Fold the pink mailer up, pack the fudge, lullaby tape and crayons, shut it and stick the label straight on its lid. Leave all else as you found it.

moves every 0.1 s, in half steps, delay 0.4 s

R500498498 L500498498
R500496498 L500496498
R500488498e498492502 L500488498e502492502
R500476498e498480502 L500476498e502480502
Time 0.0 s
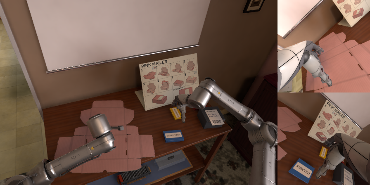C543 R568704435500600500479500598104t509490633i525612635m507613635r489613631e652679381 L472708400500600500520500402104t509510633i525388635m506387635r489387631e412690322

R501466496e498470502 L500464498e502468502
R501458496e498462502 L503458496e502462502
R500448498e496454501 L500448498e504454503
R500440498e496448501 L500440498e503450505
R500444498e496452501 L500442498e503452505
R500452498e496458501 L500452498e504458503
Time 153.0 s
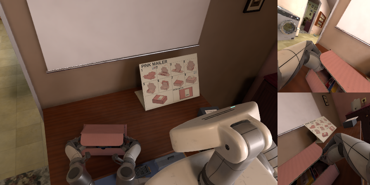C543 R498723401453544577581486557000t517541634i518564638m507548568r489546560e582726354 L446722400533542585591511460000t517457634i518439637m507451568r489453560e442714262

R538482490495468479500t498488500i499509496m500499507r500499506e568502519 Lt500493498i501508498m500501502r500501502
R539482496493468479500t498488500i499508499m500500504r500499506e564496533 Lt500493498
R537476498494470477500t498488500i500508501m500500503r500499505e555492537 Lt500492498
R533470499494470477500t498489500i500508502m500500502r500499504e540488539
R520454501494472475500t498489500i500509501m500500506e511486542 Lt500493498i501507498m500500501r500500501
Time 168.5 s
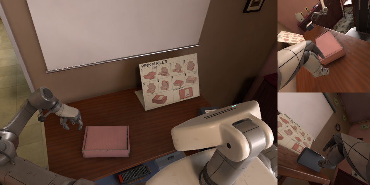C543 R632726423497543590501410543023t514523634i516578636m507547581r489544572e693670346 L433713410496600500401496487024t514477634i516422635m507453580r489456571e406648327

hold
hold
hold
Lt500499500i500499500
Lt501493501i500491501m500500503r500500502
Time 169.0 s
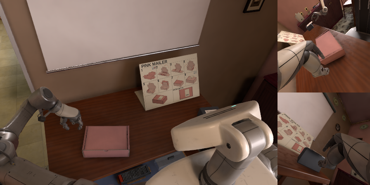C543 R632727423497543590501410543023t514523634i516578636m507547581r489544572e693670346 L433713410496600500401496487024t514477634i516422635m507453580r489456571e406648327

Lt507462495i502463496m498488535r500502517
Lt512438482i505443484m496441555r497473551
Lt513435471i509440471m498393529r493417550
Lt509457474i509467480m500398490r493395516
Lt506477481i507486489r495418480
Lt502492492i504493493m501484488
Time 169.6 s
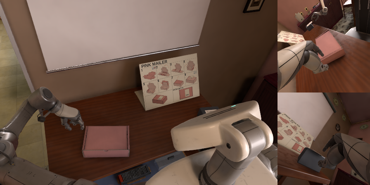C543 R632727423497543590501410543023t514523634i516578636m507547581r489544572e693670346 L433713410496600500401496487015t518454633i517396634m506449605r489459584e406648327

Lt501496496m500496496
R500498502t501503500i500497500 Lm500499498r500498497
R497498518t501506500i500494500 Lm500500499
R494496538t501506500i500494500 Lm500501500
R490496549t501505500i500494500 Lm500497496
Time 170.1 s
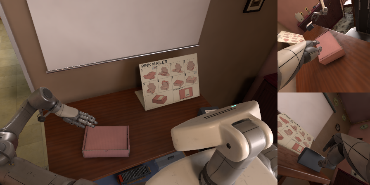C543 R632727423497543590501410543023t514523634i516578636m507547581r489544572e693670346 L433713410496600500401496487040t530397602i528347607m505335612r481345607e406648327

R490496547t501504500i500494500
R495496530t500504500i500494500
Rt501504500i501493500
R500498498t501504500i501493500 Lm500496495
Rt501504500i501493500
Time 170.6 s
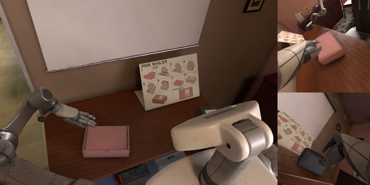C543 R630726431497543590501410543013t515530634i516571636m507547580r489544572e692671349 L433713410496600500401496487038t530396602i529345605m504339616r481344605e406648327

Rt501504500i501493500
Rt501504500i501494499
Rt501504500i500497499 Lm500501500
Rt501504500 Lm500497496
Rt501504500
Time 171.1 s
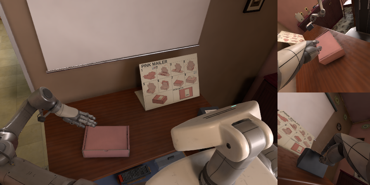C543 R630726434497543590501410543001t516536634i518560636m507547580r489544572e691672350 L433713409496600500401496487038t530396602i529345605m504338615r481344605e406648327

Rt500504500
Rt500501500i501496499
Rt500505498i501491497m500500498r500500498 Lm500496495
Rt501510496i502486495m500500496r500500497
Rt501512495i503486494r500500497
Rt501511496m500500497r500500497
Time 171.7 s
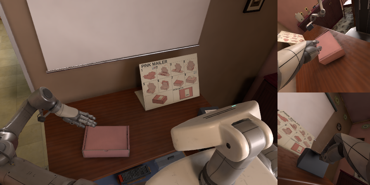C543 R630726434497543590501410543000t517542635i517559636m507547580r489544572e691672350 L433713410496600500401496487038t530396602i529345605m504338615r481344605e406648327

Rt500510496m500500497r500500497 Lm500501500
Rt500510497i501486495m500500497r500500497 Lm500497496
Rt500509497m500500497r500500497
Rt501509497i502486495m500500497r500501497
Rt501510496m500500497r500501497
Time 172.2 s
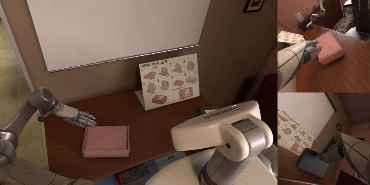C543 R630726434497543590501410543000t517543633i519557636m507547576r489544568e691672350 L433713410496600500401496487038t530396602i529345605m504338614r481344605e406648327

Rt501510497m500500497r500501497 Lm500496495
Rt500510497m500501497
R501494496t500510497r500501498
R501490496500500500500t500510496m500501498
R501486496502500500500t500510496 Lm500501500
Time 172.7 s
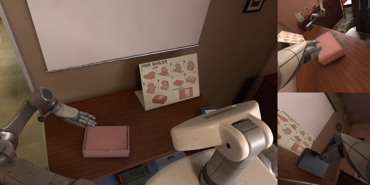C543 R630726434497543590501410543000t517543634i518557636m507547571r489545563e691672350 L433713410496600500401496487038t530396602i529345605m504338615r481344605e406648327

R501484496t500510497 Lm500497496
R499474494504502501500t500509497
R499460492506502501500t500510497e505482507
R501448492508500501500t500510496
R501440496510500502500t500510496 Lm500496495
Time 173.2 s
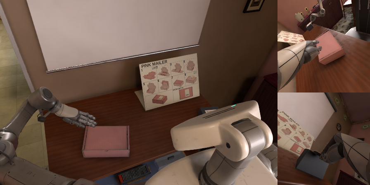C543 R630725434497542591501409542000t517544634i518557636m507548568r489546560e691671350 L433713410496600500401496487038t530396602i529345605m504339616r481344605e406648327

R499436494510500500500t500510496
R491436492510500500500t500510496
R469448489510500500500t500510496 Lm500501500
R443464487508502501500t500510496 Lm500497495
R421480485t500510497e476560512
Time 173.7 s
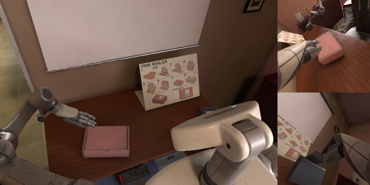C543 R630714433497538592502408538000t517544634i518555635m507548568r489546560e693666351 L433713409496600500401496487038t530396602i529345605m504338615r481344605e406648327

R417492485t500510497
R445498489t501510497
R479500495t501510496
Rt501510496
Rt501510496 Lm500501500
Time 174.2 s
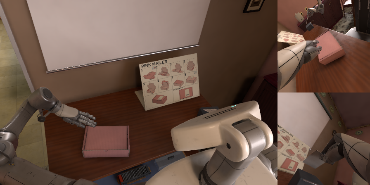C543 R620703431499532595502405532000t517544633i518555635m507548568r489546560e692669352 L433713409496600500401496487038t530396602i529345605m504338615r481344605e406648327

Rt501510497 Lm500497495
Rt501510497
Rt501510497 B500504500
Rt501510496 B499515500
Rt501510496 B499530500
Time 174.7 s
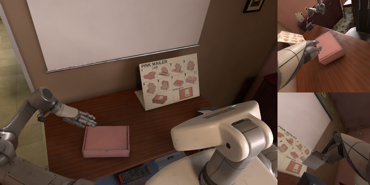C543 R613703430498532595502405532000t517544633i518555635m507548568r489546560e689675353 L433713409496600500401496487038t530396602i529345605m504339616r481344605e406648327

Rt501510496 B498545499
Rt501510497 L491502494500500498500m500501500 B498555499
Rt501510497 Lm500497495 B498559499
Rt501510497 B498558500
Rt501510496 B498550500
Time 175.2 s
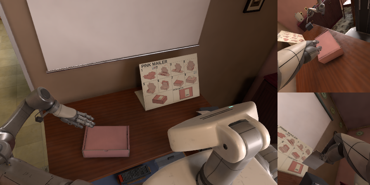C543 R609704428498532595503405532000t517544633i518555635m507548568r489546560e684675351 L429712408496600499401496487038t530396602i529345605m504338615r481344605e400648325

Rt501510496 B498538500
Rt501510496 B499522500
Rt501510497 Lm500501500
Rt501510497 Lm500497495
Rt501510497
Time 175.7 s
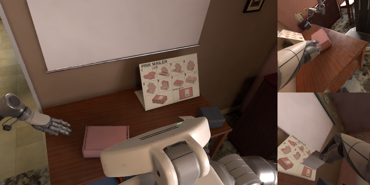C543 R581703416498532595502405532000t517544634i518555635m507548568r489546560e658675340 L401713397497600500401497487038t530396602i529345605m504338615r481344605e375648315

Rt501510496
Rt501510496
Rt501510496
Rt501510497 Lm500501500
Rt501510497 Lm500497495
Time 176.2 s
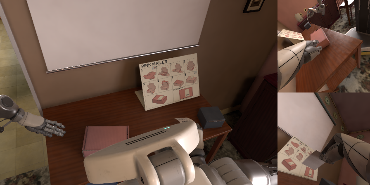C543 R578703415498532595503405532000t517544634i518555635m507548568r489546560e653675337 L397713395496600499401496487038t530396602i529345605m504339615r481344605e370648313

Rt501510497
Rt501510496
R494498497t501510496 L502498498
R459498489t501510496 L515498505
R418498481500502500500t501510497 L533498511
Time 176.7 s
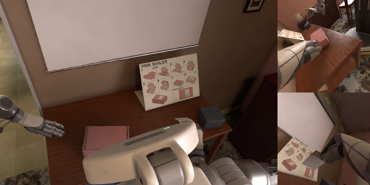C543 R577703414498532595502405532000t517544634i518555635m507548568r489546560e653675338 L397713395497600499401497487037t530396602i529345605m504340617r481344605e370648312

R394500477500504500500e431604513 L542500517
R390498476e418602517 L544500517
R388498476500502500500e410598516 L544498517m500501500
R389498474500502500500e403594513 L544496515m500496495
R389498474502502500500e395586513 L544498515
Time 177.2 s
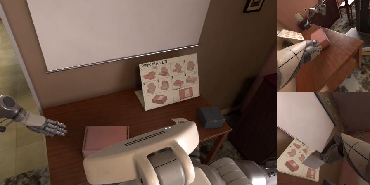C543 R572703413499532595502405532000t517544633i518555635m507548568r489546560e649683338 L399713395497600500401497487038t530396602i529345605m504338615r481344605e370648314

R391500474500502500500e391578511 L544500515
R390500476e387568510 L544498517
R390500476500502500500e385560508 L544498517m500501500
R391498474e384550505 L544496517
R391498474500502500500e382542503 L546498516m500496495
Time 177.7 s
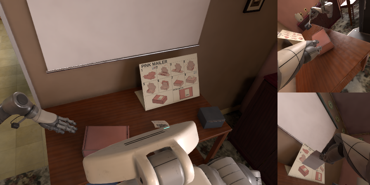C543 R541703407503531595504405531000t517544634i518555635m507548568r489546560e625708341 L411713401496600499401496487038t530396602i529345605m504338615r481344605e373649319

R392500476e382532501 L546498516m500494493
R392500476500502502500e383524499 L546498516
R392500476 L544496517
R392500476500502500500 L542498517m500501500
R406516481496502499500 L529498511
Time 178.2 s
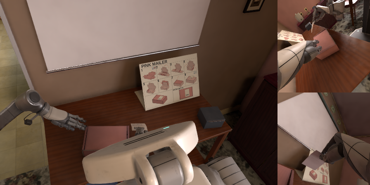C543 R512703402506531595504405531000t517544634i518555635m507548568r489546560e595723343 L422713405496600499401496487037t530396602i529345605m504340617r481344605e377649325

R425534486492500501500 L514498502m500496495
R456552495488498502500
R486560502484498501500
R503560505482498499500e506504489
R506550503482496499500 Lm500501500
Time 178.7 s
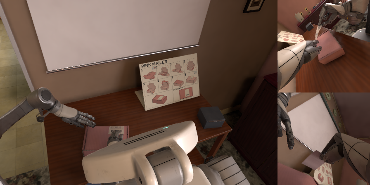C543 R487704397508531595505405530000t517544634i518555635m507548567r489546560e565727341 L432713409497600499401497487037t530396602i529345605m504340617r481344605e381650331

R504530501488498500500
Lm500496495
R502500498
hold
hold
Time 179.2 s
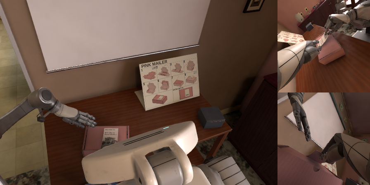C543 R479719396507543590505410543000t517544634i518555635m507548567r489546560e561728336 L432713409497600500401497487038t530396602i529345605m504338615r481344605e381650331

hold
hold
R504496501 L504498501
Lm500501500
R504498501 Lm500497495
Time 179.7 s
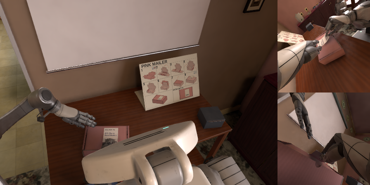C543 R479721396507546589505411545000t517544634i518555635m507548567r489546560e561729335 L432713409497600500401497487038t530396602i529345605m504338615r481344605e381650331

hold
hold
Rt501506498i501494498 L520504501500500502500
Rt500501500i500499500 L538512506
R504496501t500499500i500501500 L549516508499500504500
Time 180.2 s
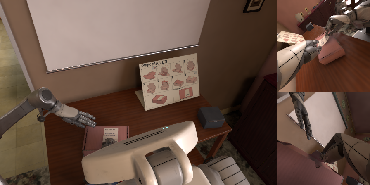C543 R479720397507546589505411545000t517544634i518555635m507548567r489546560e561729336 L432713410497600499401497487038t530396602i529345605m504339616r481344605e381650331

R504496503 L549514510501500504500
Rt500499500i500501500 L549514508501502504500
R502498500t500498500i500501500 L547516508499502504500
Rt499495500i499505500 L543522507
R502496500t499492500i499507500m500499505r500498505 L538526506500500502500m500501500
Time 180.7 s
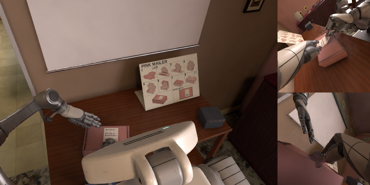C543 R479720397507546589505411545000t517543634i518557636m507548567r489546560e561729336 L439716411495600499401495487038t530396602i529345605m504338615r481344605e384651334

R502496500t499491500i499507500r500497507 L526536504502500502500m500496495
R502496500t499493500m500499508r500498508 L514538502
Rt499495500m500500505r500500506 L506526499
Rm500501504 L504508499
Rt500499501m500500502r500500502 Lm500501500
